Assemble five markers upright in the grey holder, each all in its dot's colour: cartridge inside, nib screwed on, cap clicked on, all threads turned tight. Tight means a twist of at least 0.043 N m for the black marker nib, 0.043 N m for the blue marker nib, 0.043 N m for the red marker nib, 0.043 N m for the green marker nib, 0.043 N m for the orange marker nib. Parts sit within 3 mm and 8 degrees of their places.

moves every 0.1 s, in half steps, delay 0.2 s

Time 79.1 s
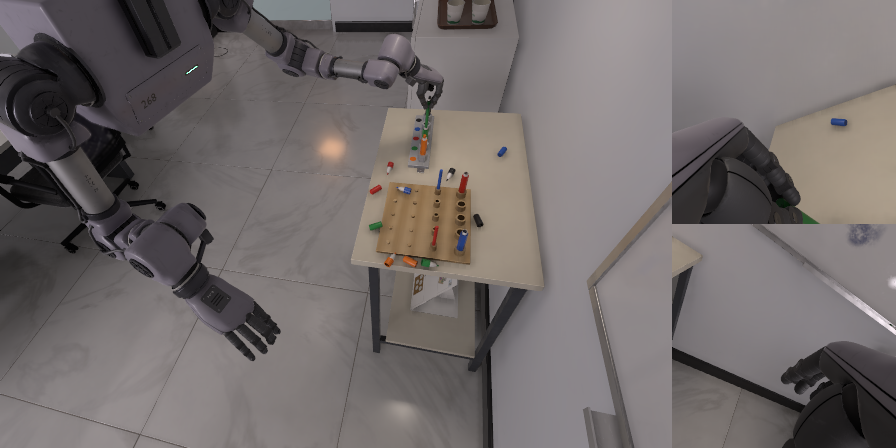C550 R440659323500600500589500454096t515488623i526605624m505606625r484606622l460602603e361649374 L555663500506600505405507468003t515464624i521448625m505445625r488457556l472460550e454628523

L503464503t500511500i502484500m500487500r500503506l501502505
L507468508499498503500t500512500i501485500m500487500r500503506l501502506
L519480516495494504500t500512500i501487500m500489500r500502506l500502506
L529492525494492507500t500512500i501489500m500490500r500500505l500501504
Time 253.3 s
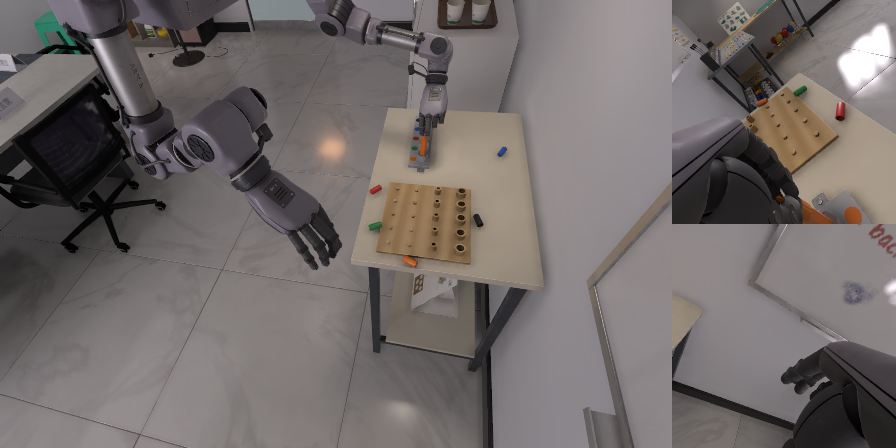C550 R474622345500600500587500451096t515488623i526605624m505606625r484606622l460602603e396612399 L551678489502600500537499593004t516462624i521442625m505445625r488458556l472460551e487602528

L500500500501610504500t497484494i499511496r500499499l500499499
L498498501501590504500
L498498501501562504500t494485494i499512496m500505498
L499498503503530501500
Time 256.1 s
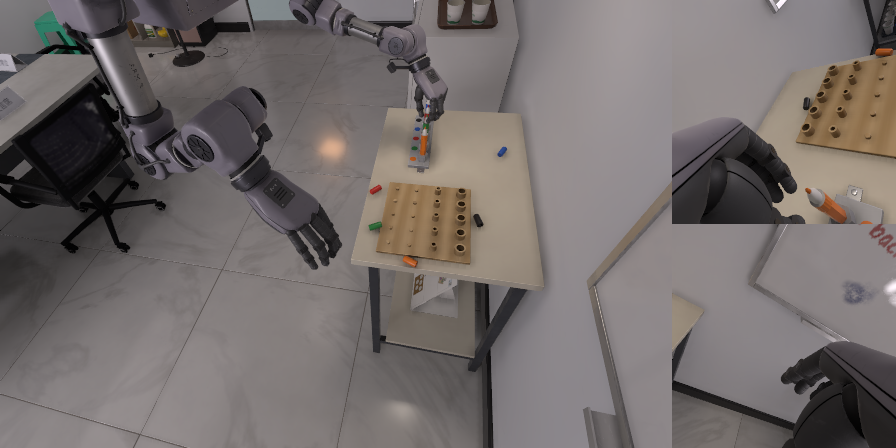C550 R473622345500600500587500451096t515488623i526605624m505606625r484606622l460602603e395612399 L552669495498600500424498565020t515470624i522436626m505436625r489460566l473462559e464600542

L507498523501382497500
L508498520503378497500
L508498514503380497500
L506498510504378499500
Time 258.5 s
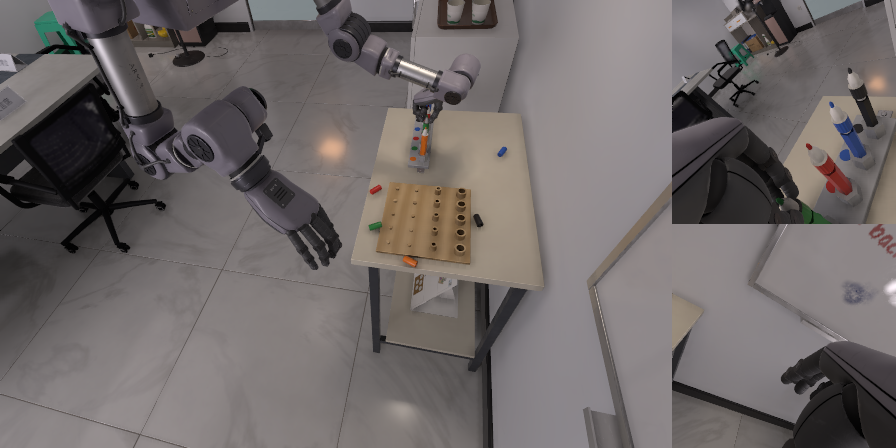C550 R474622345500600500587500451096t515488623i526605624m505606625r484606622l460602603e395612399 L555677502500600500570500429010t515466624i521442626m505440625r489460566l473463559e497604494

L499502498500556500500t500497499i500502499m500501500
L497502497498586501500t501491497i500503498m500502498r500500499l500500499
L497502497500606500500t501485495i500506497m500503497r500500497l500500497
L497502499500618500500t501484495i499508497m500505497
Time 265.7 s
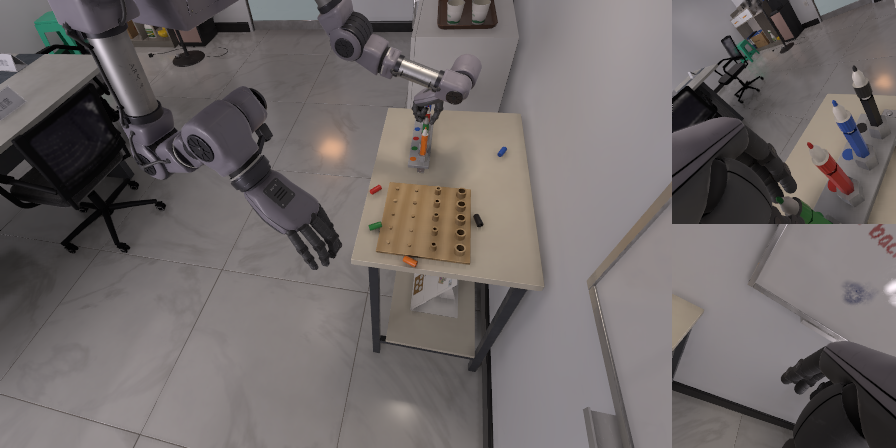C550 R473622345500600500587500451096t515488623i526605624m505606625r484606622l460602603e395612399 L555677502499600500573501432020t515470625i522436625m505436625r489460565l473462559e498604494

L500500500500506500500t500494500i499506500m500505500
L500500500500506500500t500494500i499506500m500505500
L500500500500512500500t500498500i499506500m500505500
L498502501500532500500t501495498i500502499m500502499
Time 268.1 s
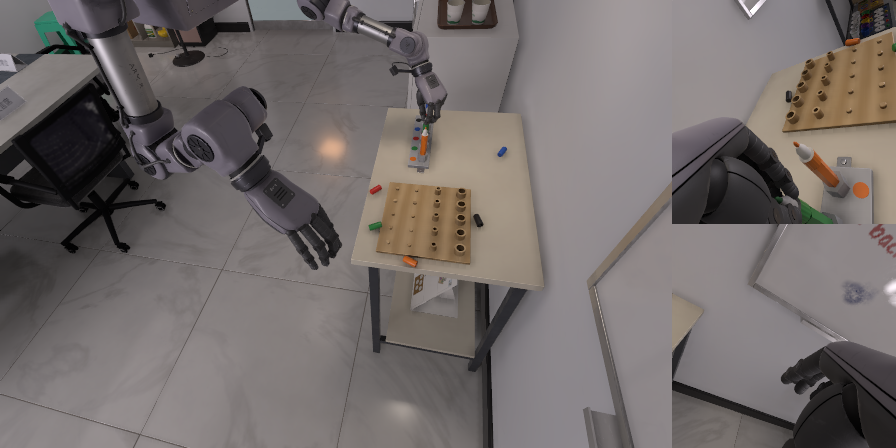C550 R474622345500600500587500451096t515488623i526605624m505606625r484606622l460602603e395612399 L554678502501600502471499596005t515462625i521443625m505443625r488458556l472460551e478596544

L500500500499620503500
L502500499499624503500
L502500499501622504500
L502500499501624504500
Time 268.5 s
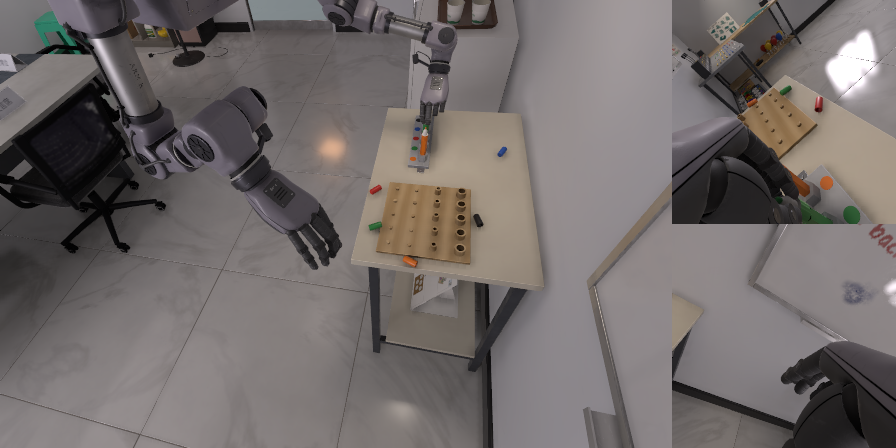C550 R473622345500600500587500451096t515488623i526605624m505606625r484606622l460602603e396612399 L555678502501600500553499585005t515462625i521443625m505443625r488458556l472460551e497598528

L501500497501610504500
L500500496501594502500
L499500498503560501500
L499500498503528501500
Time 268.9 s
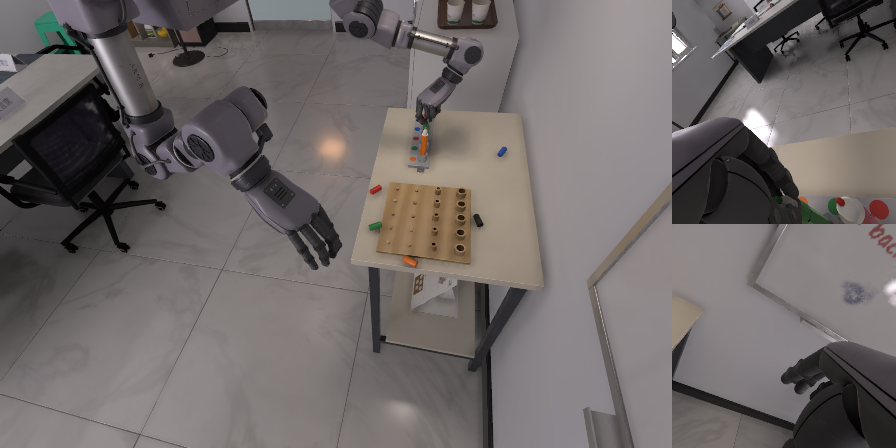C550 R474622345500600500587500451096t515488623i526605624m505606625r484606622l460602603e396612399 L555678502500600499597500523005t515462625i521443625m505443625r488458556l472460551e507598507

hold
hold
L500500500500496500500t501487495i499507498l500499499
L500500500500494500500t500494498i500503499m500503499l500499500
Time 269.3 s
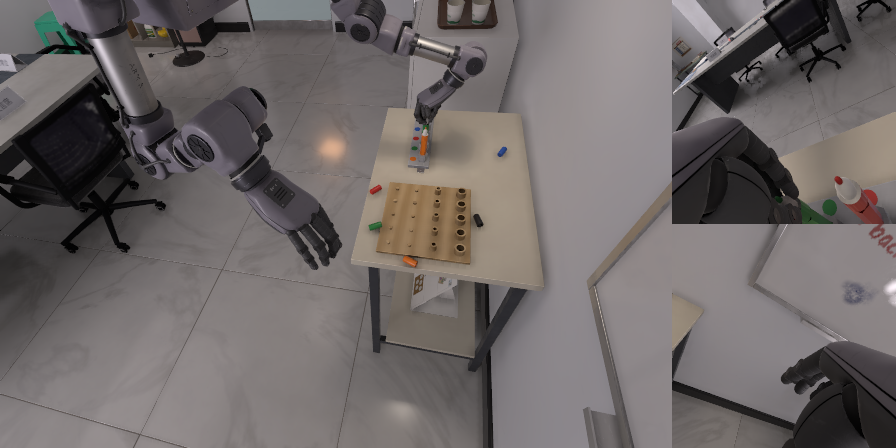C550 R473622345500600500587500451096t515488623i526605624m505606625r484606622l460602603e395612399 L555678502500600500599500510005t515462625i521443625m505443625r488458556l472460551e508598504

L500500500500492500500t500501500i500500499m500499500l500501500
L500500500500488500500i500499500l500501501
L498500501500468500500i500499500m500499500
L499500503500442500500t500501500i500499500m500499500
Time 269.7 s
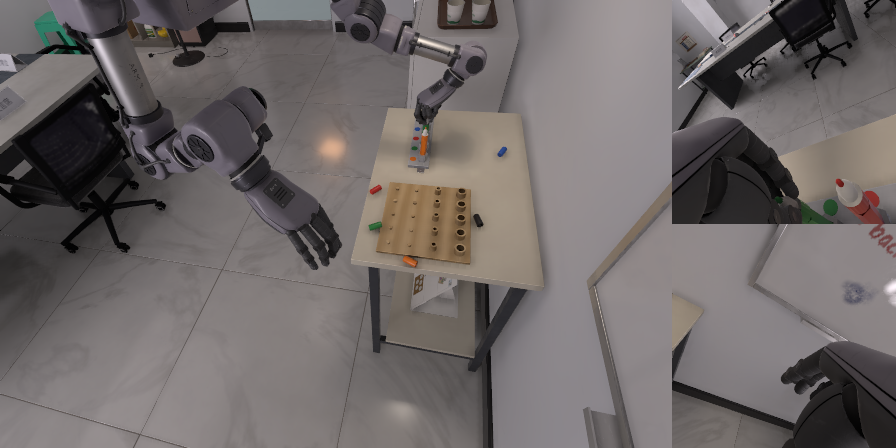C550 R473622345500600500587500451096t515488623i526605624m505606625r484606622l460602603e395612399 L555678502500600500599500516008t515464625i521442625m505441625r488458556l472461551e508598505

L499500503500414500500t500502500i500498500m500498500
L499500503500392500500t500507500i501494500m500494500r500501502l500500501
L496500501500378500500i501494500m500493500r500501505l500501504
L496500501498378501500t500504500i500496500r500501505l500502505
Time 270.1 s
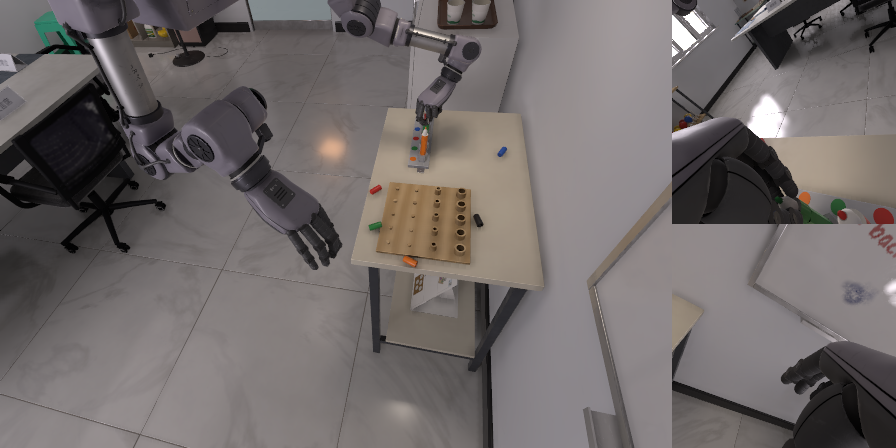C550 R474622345500600500587500451096t515488623i526605624m505606625r484606622l460602603e395612399 L555678502500600501574499567012t515466625i522439625m505439625r488458556l472461552e502598519

L496500500497378499500i500499500m500499500r500501506l500502505
L497500499499380498500i500501500m500502500r500501505l500501504
L497500497497384499500r500501505
L499500496497388497500
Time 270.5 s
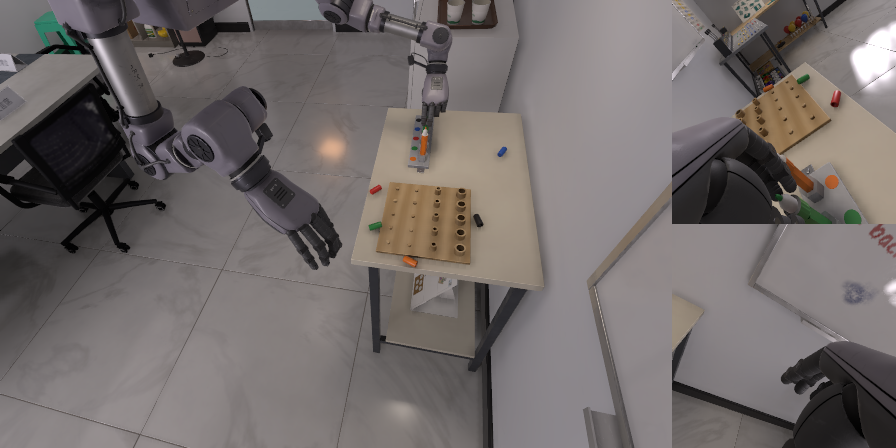C550 R473622346500600500587500451096t515488623i526605624m505606625r484606622l460602603e395612399 L554678502499600502496498600020t515470625i522435625m505435625r489459563l473463558e485596541

L499498496499394496500l500500501
L499498496499398496500
L500500496500402496500
L500500496501402497500
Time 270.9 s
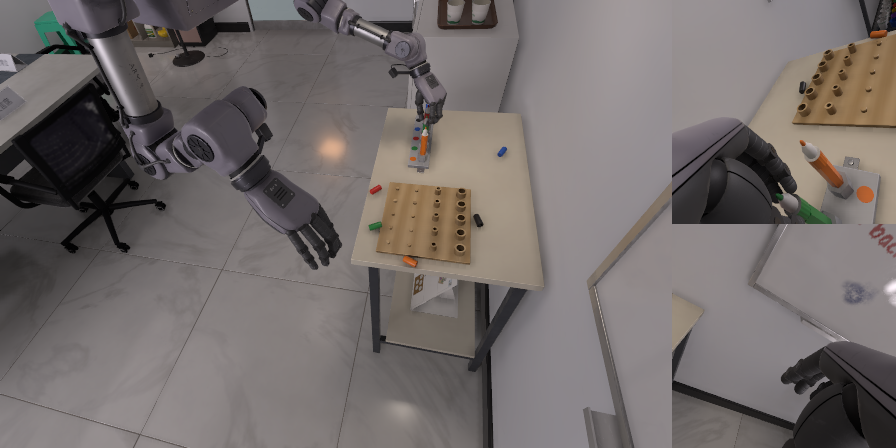C550 R473622345500600500587500451096t515488623i526605624m505606625r484606622l460602603e395612399 L554678502498600500428499569019t515470625i522436625m505436625r489460566l473463559e467599543

L500500496501402497500
L503500497501396497500
L503500497502386499500
L503498497504380499500
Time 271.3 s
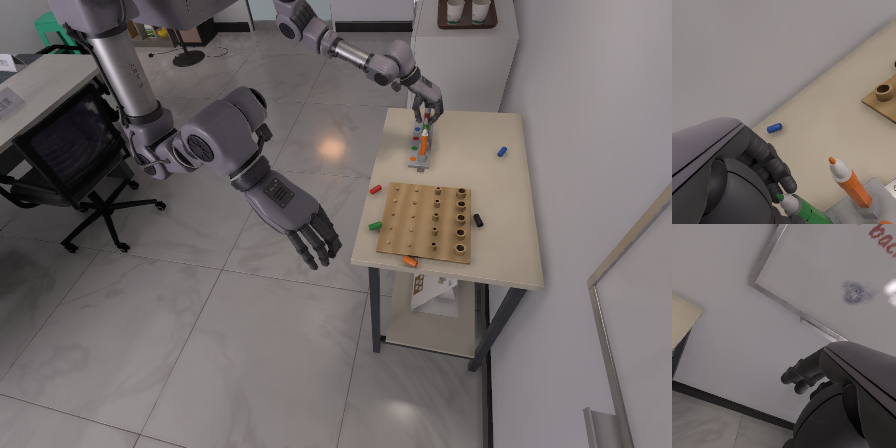C550 R473622346500600500587500451096t515488623i526605624m505606625r484606622l460602603e396612399 L554678502499600499400499504019t515470625i522436625m505436625r489460566l473463559e456606529

L503498497504376499500
L505498496504376499500
L504498499504380499500
L504498500503376501500
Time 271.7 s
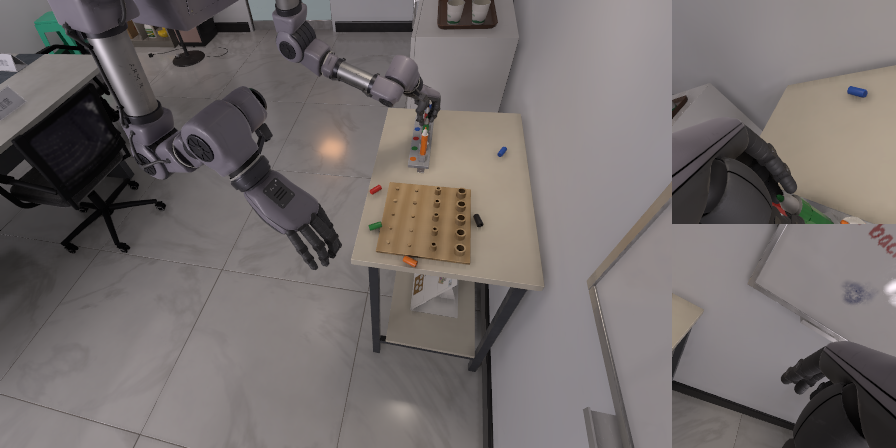C550 R473622345500600500587500451096t515488623i526605624m505606625r484606622l460602603e396612399 L554678501499600499432499427019t515470625i522436625m505436625r489460566l473463559e461612509

L503498501503376501500
L504498500503376501500
L503498501503378501500
L503496501501390504500
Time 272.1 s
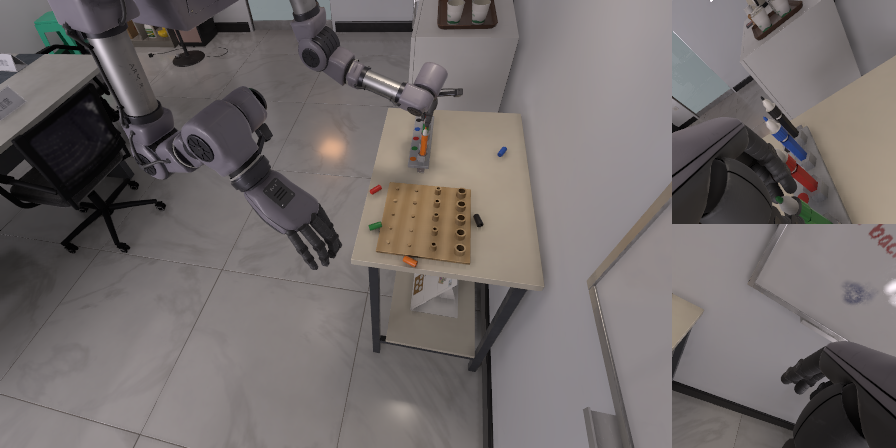C550 R473622345500600500587500451096t515488623i526605624m505606625r484606622l460602603e395612399 L555678501501600499514499401019t515470625i522436625m505436625r489460566l473463559e481610496

L501496502501406504500
L501496502501440502500
L498498501501474502500
hold
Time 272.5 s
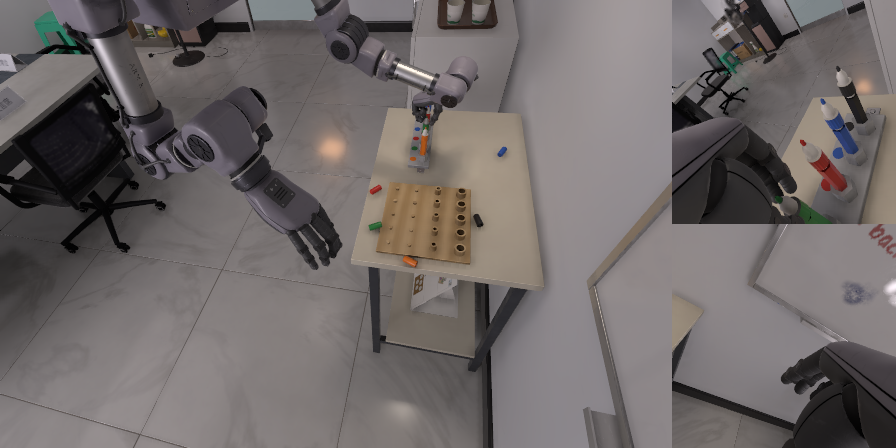C550 R474622345500600500587500451096t515488623i526605624m505606625r484606622l460602603e395612399 L555678502500600500569500428019t515470625i522436625m505436625r489460566l473463559e495605494

hold
L500500500500502500500t500498500m500501500
L500500500500504500500t500494500i500504500m500504500
L500500500500506500500t500494500i500505500m500505500
L500500500500506500500t500494500m500505500
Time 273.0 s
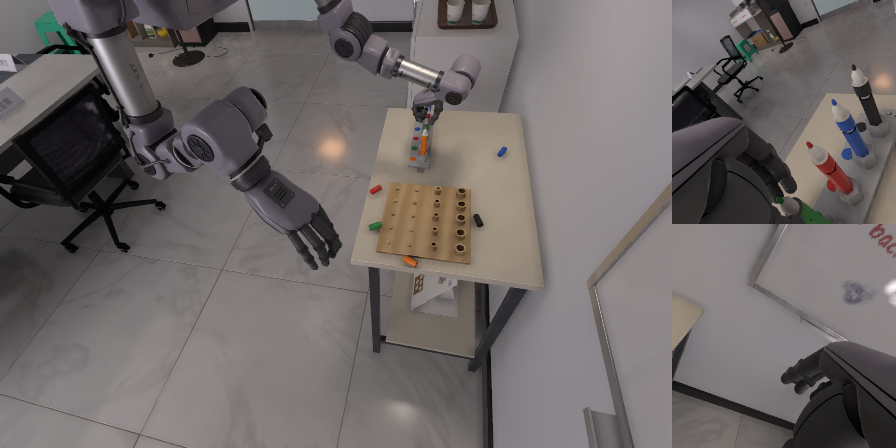C550 R473622345500600500587500451096t515488623i526605624m505606625r484606622l460602603e395612399 L555678502500600500573500431018t515470625i522436625m505437625r489460566l473463559e497604494

L500500500500506500500t500494500i500505500m500505500
L500500500500512500500i500505500m500505500
L500500500500532500500t500497499i500502500m500501500
L499502498500556500500t501492497i500502499m500503498r500500499
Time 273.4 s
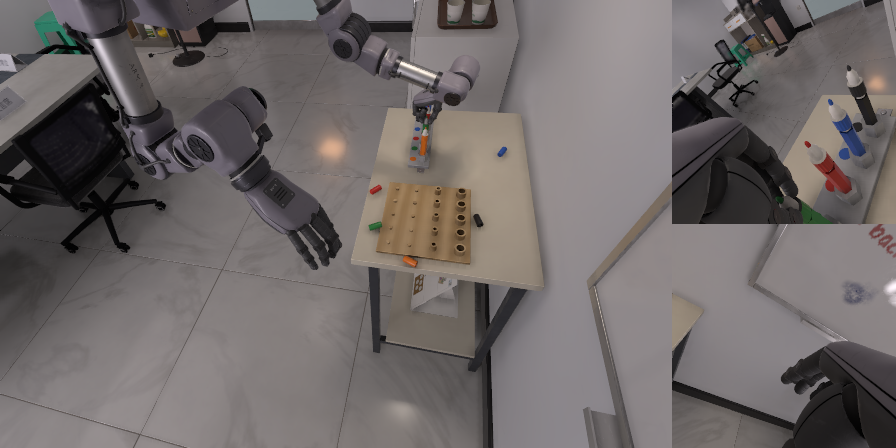C550 R473622345500600500587500451096t515488623i526605624m505606625r484606622l460602603e395612399 L555678502500600500570500429008t515464625i522441625m505441626r489460566l473463559e497604494

L497504497500586500500t502486495i500504498m500505497r500500497l500500498
L499502496500608500500t502483494i499507497m500507496
L497502499500620500500r500500497l500500497
L498502501499622498500i499508497m500507497r500500497
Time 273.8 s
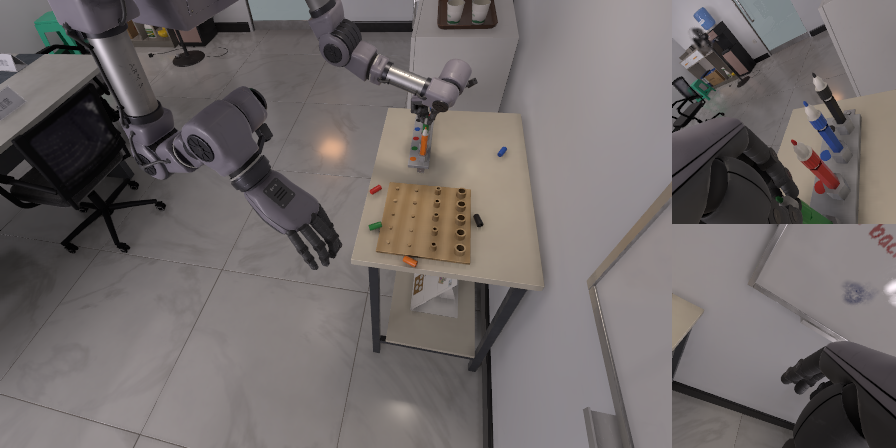C550 R474622345500600500587500451096t515488623i526605624m505606625r484606622l460602603e396612399 L555678501500600500538500408006t515463625i521442626m505442625r489460565l473463559e488608494

L496500501499622498500l500500498
L496500501499622498500r500500497l500500498
L498500501499622498500
L499500503497620499500t501485495r500499497l500500498
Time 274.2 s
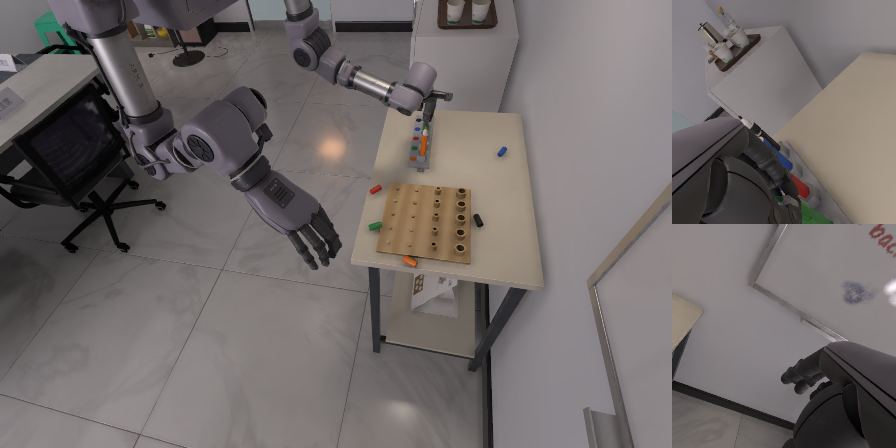C550 R473622345500600500587500451096t515488623i526605624m505606625r484606622l460602603e395612399 L554678501499600500444500417005t515462625i521442625m505443625r489460561l473463556e463612507

L499500503497620499500
L497502503497620499500r500499498l500499498
L499500503497612499500
L499500503498604501500r500499498l500499498
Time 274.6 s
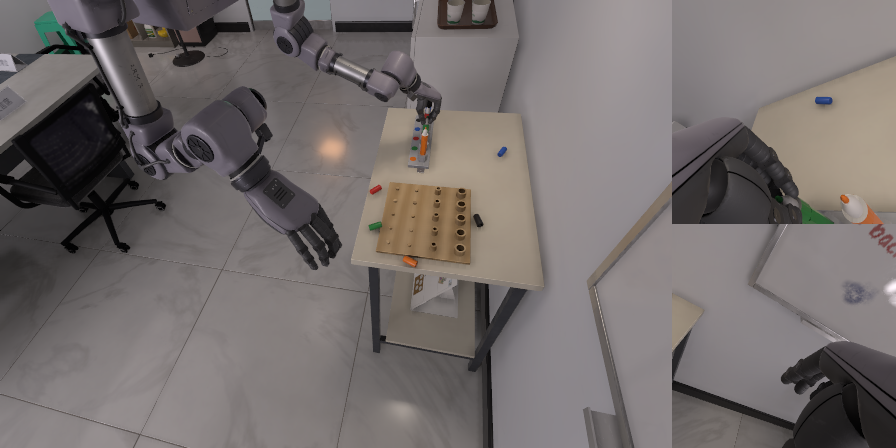C550 R473622345500600500587500451096t515488623i526605624m505606625r484606622l460602603e395612399 L554678501499600501402499479005t515462625i521442625m505443625r488459558l473463554e456609522

L501500502498598501500
L501500502496596501500
L501500504496598501500r500499500l500499499
L501500502497602503500
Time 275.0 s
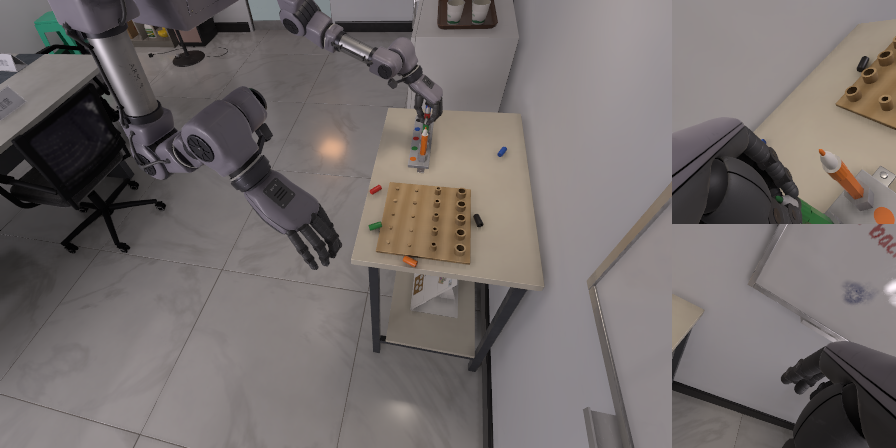C550 R473622345500600500587500451096t515488623i526605624m505606625r484606622l460602603e395612399 L554678502500600502420499560005t515462625i521442625m505443625r488458556l473462552e465600542

L501500502499606503500
L501500502499610503500
L501500502499618503500
L503500501497622503500
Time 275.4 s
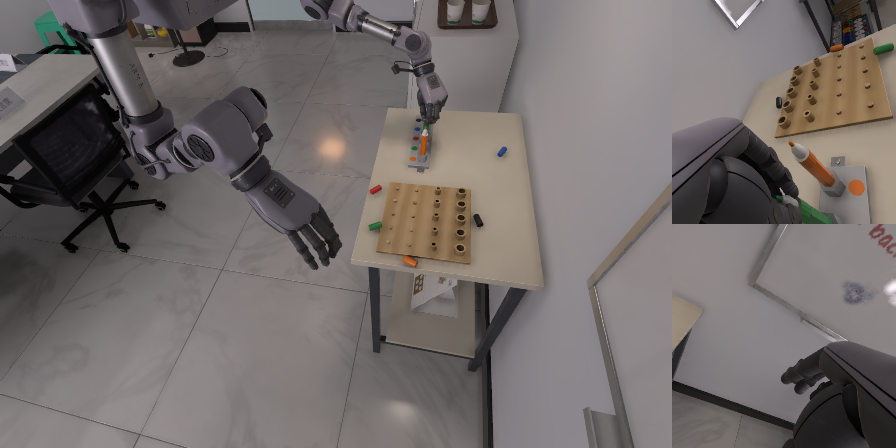C550 R474622345500600500587500451096t515488623i526605624m505606625r484606622l460602603e395612399 L554678502501600502481499598005t515462625i521442625m505443625r488457556l472461551e483596542

L502500499500620504500
L502500499501620504500
L501500497501622504500
L499500498501612504500
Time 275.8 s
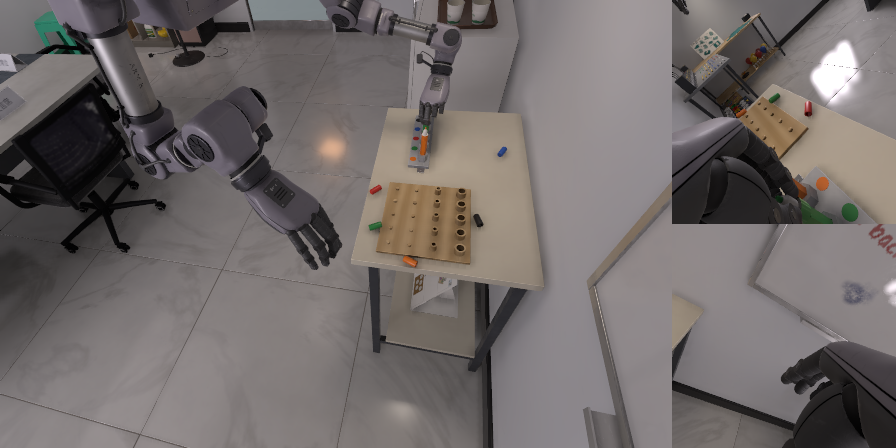C550 R474622345500600500587500451096t515488623i526605624m505606625r484606622l460602603e396612399 L555678502501600500554499584005t515462625i521442625m505443625r488457556l472461551e497598527

L499500498501592504500
L499498498503558501500
L499498498503526501500
Lt500485495l500499500
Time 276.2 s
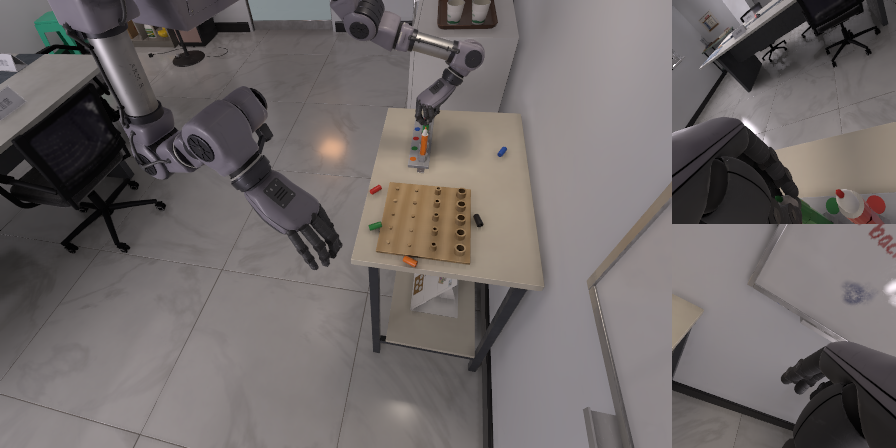C550 R474622345500600500587500451096t515488623i526605624m505606625r484606622l460602603e396612399 L555678502500600499598500522005t515462625i521442625m505443625r488457556l472461551e507598506

L500500500
Lt500487495i499507497m500506497
L500500500500498500500t500494498i500503499m500503499
L500500500500496500500t501500500i500499500m500500499l500501500
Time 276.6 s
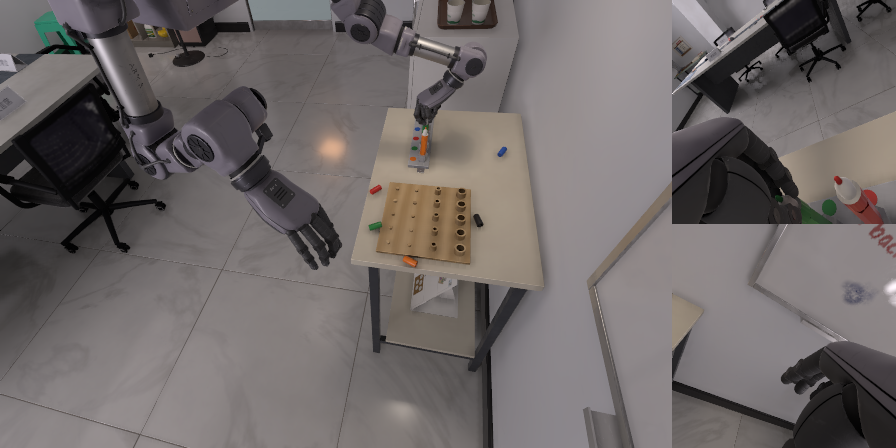C550 R474622345500600500587500451096t515488623i526605624m505606625r484606622l460602603e395612399 L555678502500600500599500510005t514462625i521442625m505443625r488457556l472460551e508598503

L500500500500492500500t501500500m500499500
L500500500500490500500t501501500i500499500m500499500
L501500502500474500500t500501500i500499500m500499500
L498500501500450500500t500502500i500498500m500498500
